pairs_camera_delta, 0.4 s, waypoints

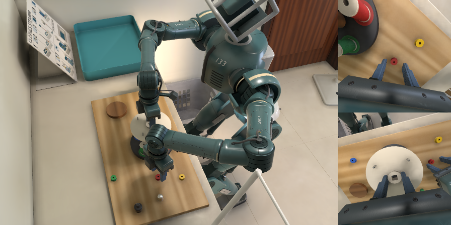R -68 38 1191, 0 68 73, 31 69 -65, 35. L -37 215 1148, 0 68 74, 62 58 -53, 43. Base. Camera 1045, 0 -68 -74

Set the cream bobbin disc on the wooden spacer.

R: position x=+0 y=+1 z=+1 rotation rx=+0.0 ry=-0.3 rz=-0.4 grip=-9 | L: position x=+1 y=+0 z=-1 rotation rx=+0.1 ry=+0.4 rz=+0.4 | base forward=+0 left=+0 turn_left=+0.0
